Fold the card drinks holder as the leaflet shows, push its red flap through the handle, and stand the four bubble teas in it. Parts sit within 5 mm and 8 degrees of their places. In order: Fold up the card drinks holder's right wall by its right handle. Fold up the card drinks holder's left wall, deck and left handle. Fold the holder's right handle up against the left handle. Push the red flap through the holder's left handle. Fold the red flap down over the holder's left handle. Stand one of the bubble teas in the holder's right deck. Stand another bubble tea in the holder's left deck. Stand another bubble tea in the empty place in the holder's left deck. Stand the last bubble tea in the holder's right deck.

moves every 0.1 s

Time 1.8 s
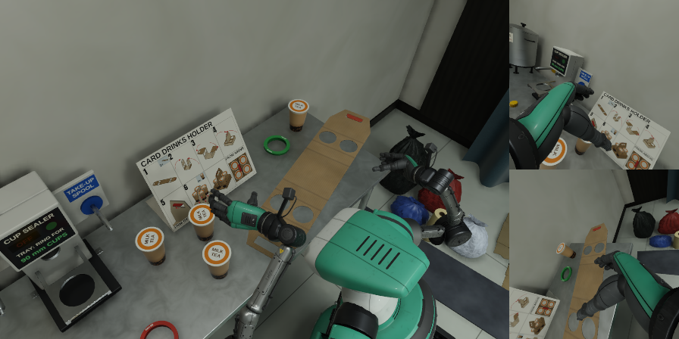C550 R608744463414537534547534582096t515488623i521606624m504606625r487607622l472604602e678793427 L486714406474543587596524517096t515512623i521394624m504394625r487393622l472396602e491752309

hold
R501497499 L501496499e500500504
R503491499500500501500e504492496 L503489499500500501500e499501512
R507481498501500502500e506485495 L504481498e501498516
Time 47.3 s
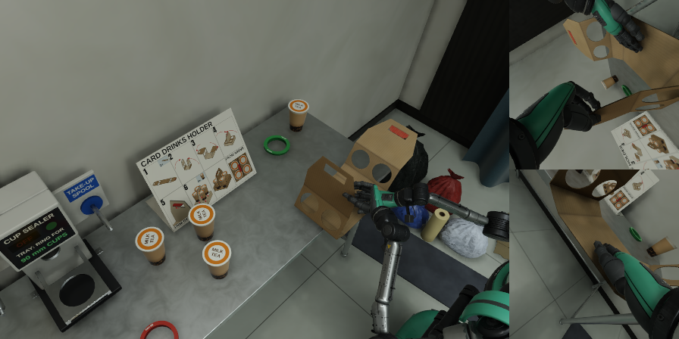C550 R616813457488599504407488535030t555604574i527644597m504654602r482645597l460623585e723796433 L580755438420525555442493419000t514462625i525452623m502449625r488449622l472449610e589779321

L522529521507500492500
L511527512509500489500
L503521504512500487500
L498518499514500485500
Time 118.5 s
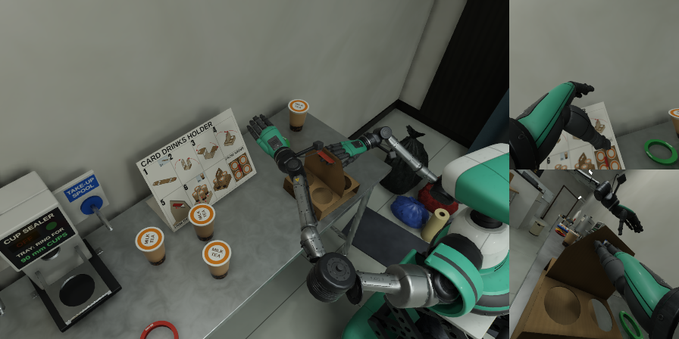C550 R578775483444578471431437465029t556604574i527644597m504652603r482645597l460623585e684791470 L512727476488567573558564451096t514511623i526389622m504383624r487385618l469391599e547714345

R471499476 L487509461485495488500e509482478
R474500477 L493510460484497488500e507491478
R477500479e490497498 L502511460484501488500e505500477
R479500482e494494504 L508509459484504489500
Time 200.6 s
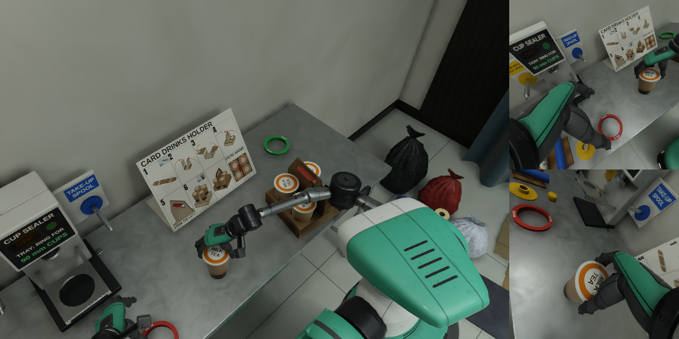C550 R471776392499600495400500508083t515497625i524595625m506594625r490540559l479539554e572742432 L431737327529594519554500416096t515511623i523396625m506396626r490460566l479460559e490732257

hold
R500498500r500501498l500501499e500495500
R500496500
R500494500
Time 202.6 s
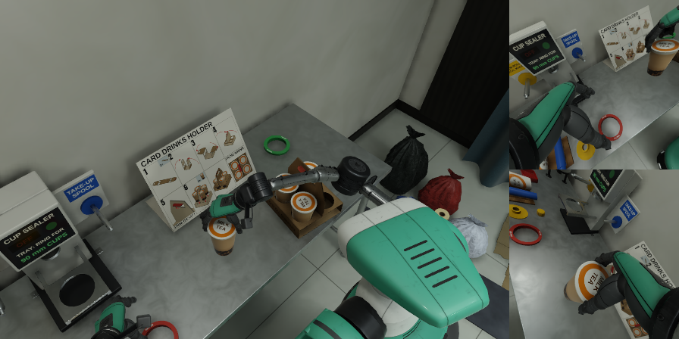C550 R479742398499600495402500517083t515496625i524596625m506594626r490543556l478542551e575725434 L431737327529594519554500416096t515511623i523396625m506396626r490460566l479460559e490732257

R533458523500516500500e521478513
R536461524500515500500e524480514
R538464526500514500500
R539466527499514500500t501522502i498483501
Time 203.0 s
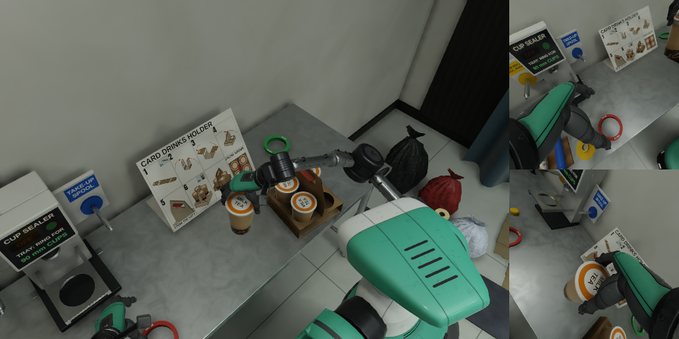C550 R494727408497600496407499538083t515496625i524596625m506594626r490543556l478542551e585717440 L431737327529594519554500416096t515511623i523396625m506396626r490460566l479460559e490732257

R540469528499514499500
R541471529500514499500
R543474529500514499500e531488512
R544476530500515500500i498486502m501490500e538482510 Le499501500
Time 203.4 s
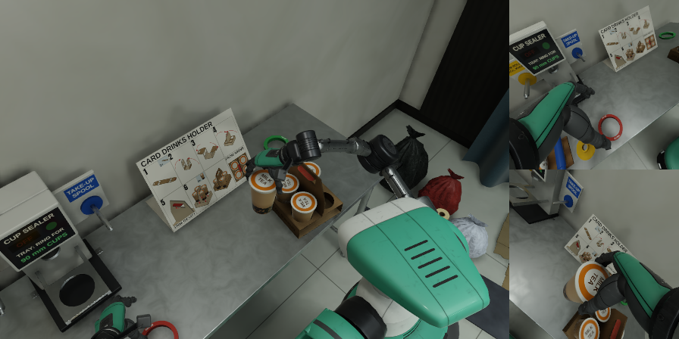C550 R511715419497600496417499556083t515496625i524594625m506593626r490543556l478542551e596712445 L431737327529594519554500416096t515511623i523396625m506396626r490460566l479460559e490732257

R545478530500515500500e545478508
R545482531500515499500e546482506
R546484531500515499500e546484503
R546488531500515499500i499483501e548487501
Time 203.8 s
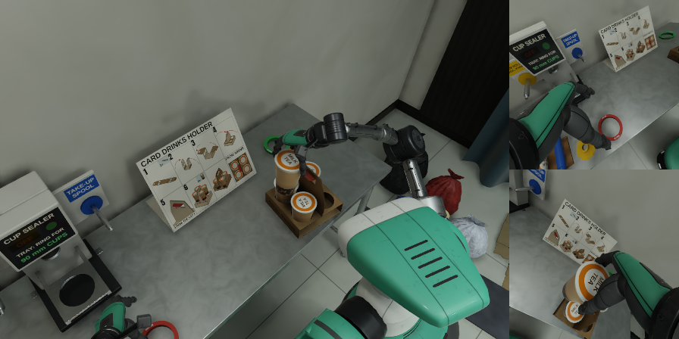C550 R529708432496600497431499572084t515496625i523596625m507593626r490543556l478542551e615705448 L431737327529594519554500416096t515511623i523396625m506396626r490460566l479460559e490732257

R547491532500515500500e547493500
R548494532500515500500e543500500
R548499531499516499500e542502498
R546502531499517500500i498486501m500491499e540505497
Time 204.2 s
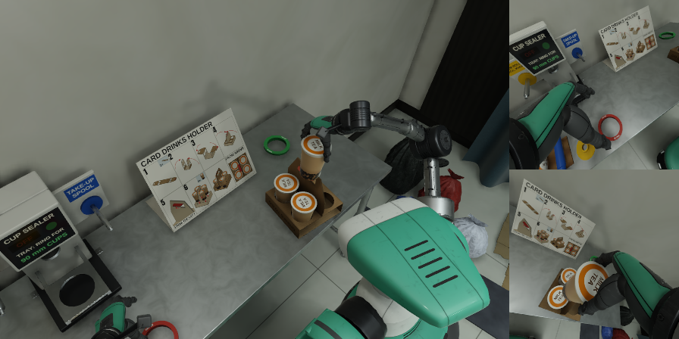C550 R549707445495600498449500586083t515495625i524594625m507593626r490543556l478542551e634704447 L431737327529594519554500416096t515511623i523396625m506396626r490460566l479460559e490732257

R543506528500519500500e534508497
R539511525500520499500e530506495
R532515520500520499500e523506496
R525518516501519500500e517508498
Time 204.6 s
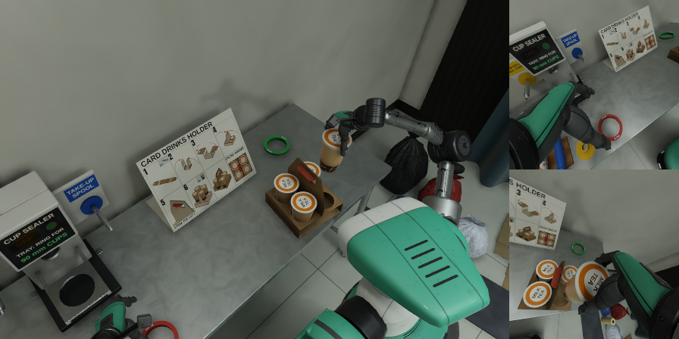C550 R565711456494600498475500597083t515495625i523594625m506593626r490543556l478542551e648707445 L431737327529594519554500416096t515511623i523396625m506396626r490460566l479460559e490732257

R516524510501519500500e511507499
R510528506500519499500e506503499
R504535502500517499500e503503500
R501541499500513500500
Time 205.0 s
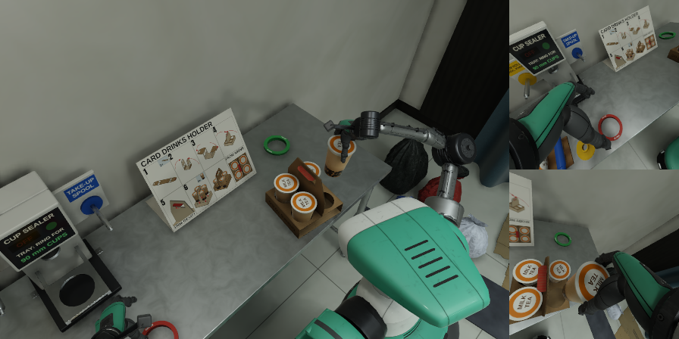C550 R570724460495600501501499600083t515495625i523594625m506593626r490543556l478542551e651709445 L431737327529594519554500416096t515511623i523396625m506396626r490460566l479460559e490732257

R498548496500507500500
R497552494
R495553492
R494549491e500511503
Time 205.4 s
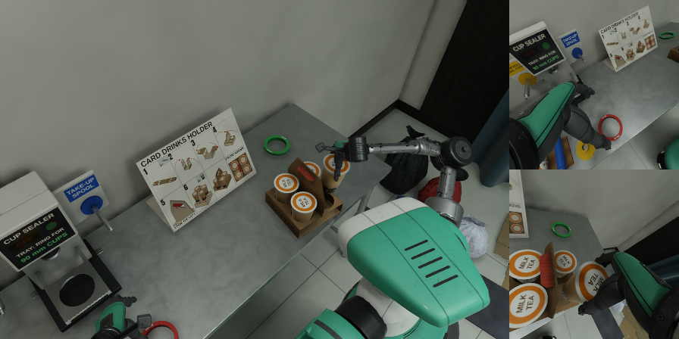C550 R569746458495600501508499600083t515495625i523594625m506593626r490543556l478542551e652716447 L431737327529594519554500416096t515511623i523396625m506396626r490460566l479460559e490732257

R496530493
R498510497
hold
hold
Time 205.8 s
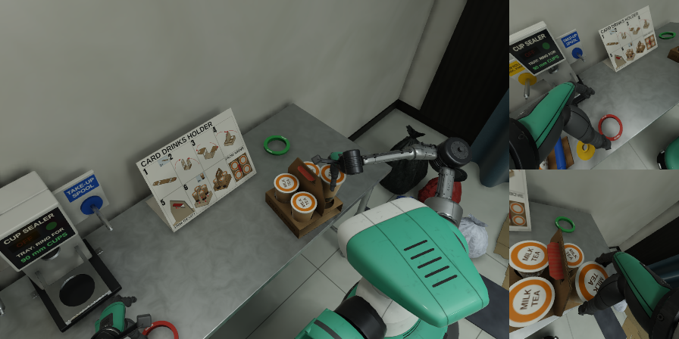C550 R568754457495600501508499600083t515495625i523594625m506593626r490543556l478542551e652718447 L431737327529594519554500416096t515511623i523396625m506396626r490460566l479460559e489733257

hold
hold
R497502503499500497500t500522502i499485501
R495506505498500494500
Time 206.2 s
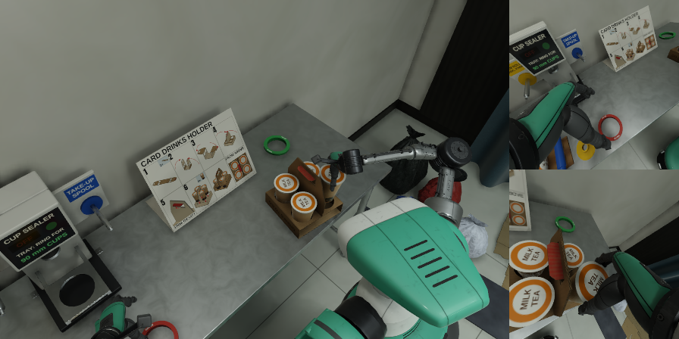C550 R567755457496600501508500600083t515495625i523594625m506593626r490543556l478542551e651717448 L431737327529594519554500416096t515511623i523396625m506396626r490460566l479460559e489733257

R495508503
R497508500
R498511498
R499515498
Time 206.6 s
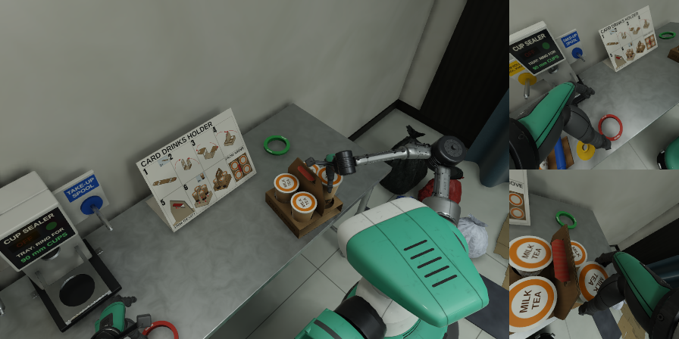C550 R566759458500600499508501600083t514496625i524594625m507593626r490543556l478542551e648718449 L431737327529594519554500416096t515511623i523396625m506396626r490460566l479460559e489733257

R499515499
R500512499
hold
R501500499t502522503
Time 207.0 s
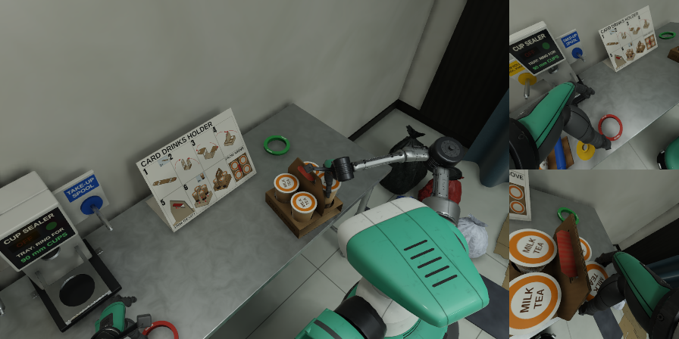C550 R565765458500600499508501600083t514495625i524594625m507593626r490543556l478542551e648720449 L431737327529594519554500416096t515511623i523396625m506396626r490460566l479460559e489733257

hold
R500498500
R500500500
R501511500500500499500
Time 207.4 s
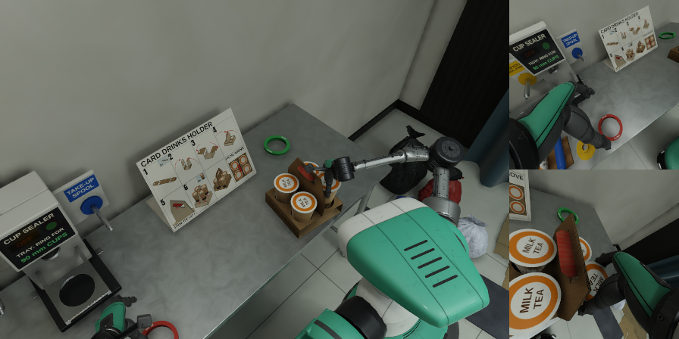C550 R565765458500600499508501600084t515494625i524594625m507593626r490543556l478542551e648720449 L431737327529594519554500416096t515511623i523396625m506396626r490460566l479460559e489733257

R502523500
R502524500
R501517500e501503500
R501511499e501501500
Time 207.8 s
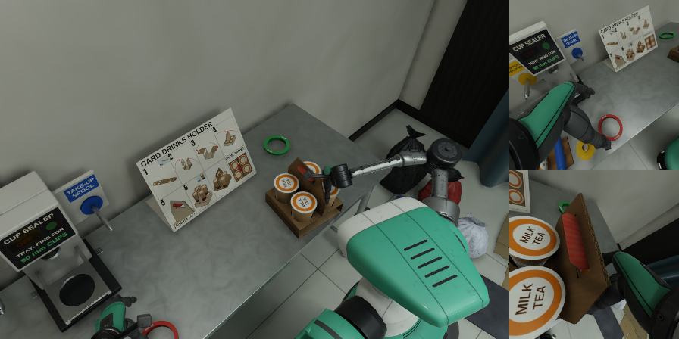C550 R566774458501600499508501600084t515494625i524594625m507593626r490543556l478542551e648723450 L431737327529594519554500416096t515511623i523396625m506396626r490460566l479460559e489732257

R502507499e501501500
R502504499
Rt500522503
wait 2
Rt500511502i499493501m500496500
R501499500t500501500i500500501m500501500
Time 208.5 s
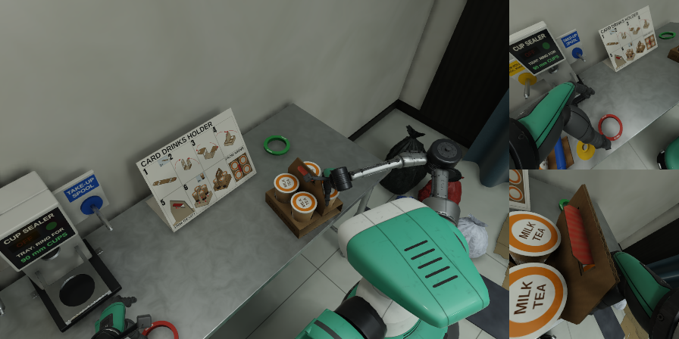C550 R566776458501600499508501600085t515493624i524594625m507593626r490543556l478542551e648723450 L431737327529594519554500416096t515511623i523396625m506396626r490460566l479460559e490732257

Rt500499500i500501500
Rt500499500i500501500m500502500
Rt500499500i500501500m500502500
R500499500t500499500i500502500m500503500
R500495501t500499500i499505501m500509500r500498504l501498502
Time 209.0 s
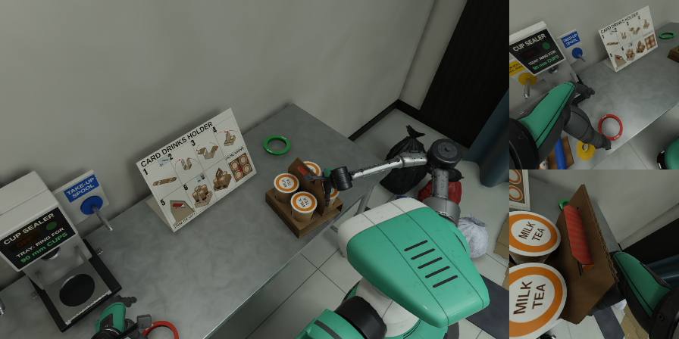C550 R566776458501600499508501600093t516489624i524599625m507596626r490543556l478542551e649723450 L431737327529594519554500416096t515511623i523396625m506396626r490460566l479460559e490732257

R501489501t499498499r500499503l500499503
R503480502i499504500r500498507l501498506
R506473504m500503499r500500504l500500504
R512468507500497500500t500501500r500500504l500500502
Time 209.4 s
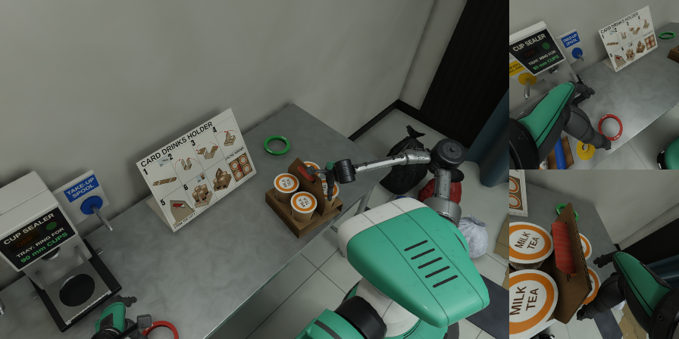C550 R568767459501600499508501600096t515488623i523604625m507604626r490541562l478540557e650722449 L431737327529594519554500416096t515511623i523396625m506396626r490460566l479460559e490732257

R518467511500493500500t500502501i501500500r500500502l500500502
R523468513500492500500r500500502
R525470514500492500500
R527472515500493500500r500499501l501500501
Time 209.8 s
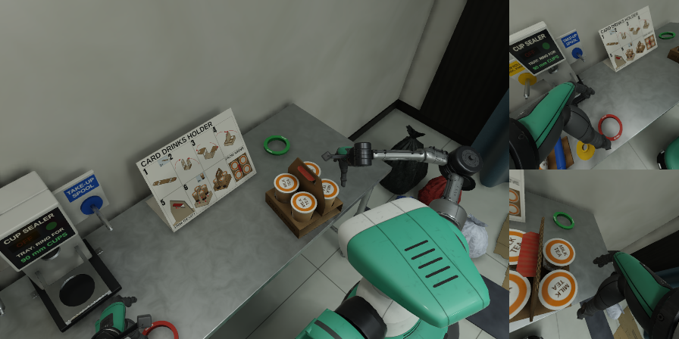C550 R578754464500600499496501600096t515490624i524604625m507605625r490541564l478540558e661724444 L431737327529594519554500416096t515511623i523396625m506396626r490460566l479460559e490732257

R528473515500493500500r500499501
R529475515500494500500
R528477515500495500500r500499501l500499501
R518486510r500500501
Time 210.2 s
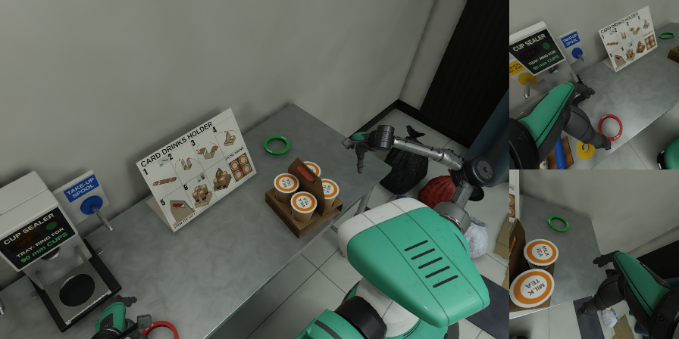C550 R589744471500600499488501599096t515490624i524604625m507605625r490540566l479539559e671728438 L431737327529594519554500416096t515511623i523396625m506396626r490460566l479460559e489732257

R507495503500499499500
R500499500
hold
hold
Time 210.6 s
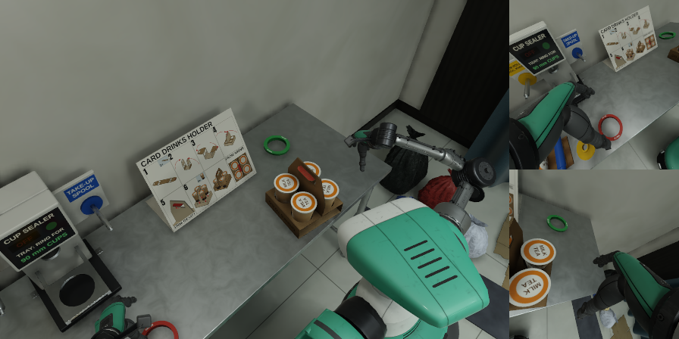C550 R590744471501600499487501599096t515490624i524604625m507605625r490540566l479539560e672729438 L431737327529594519554500416096t515511623i523396625m506396626r490460566l479460559e490732257

hold
hold
hold
hold
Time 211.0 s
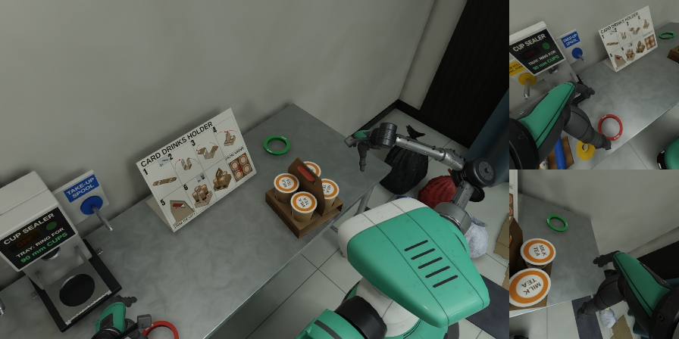C550 R590744471501600499488501599096t515490624i524604625m507605625r490540566l479539560e672729438 L431737327529594519554500416096t515511623i523396625m506396626r490460566l479460559e490732257

hold
hold
hold
hold
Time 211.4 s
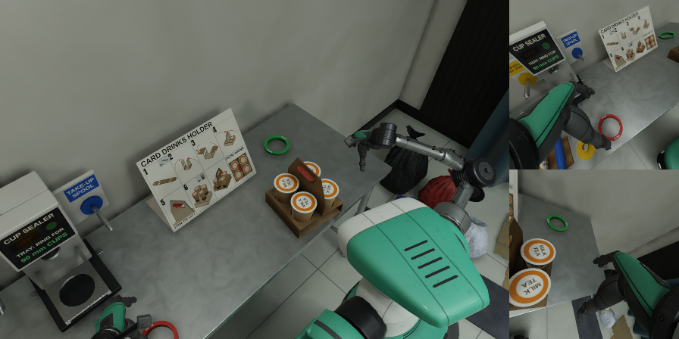C550 R590744471501600499488501599096t515490624i524604625m507605625r490540566l479539560e672729438 L431737327529594519554500416096t515511623i523396625m506396626r490460566l479460559e490732257

done
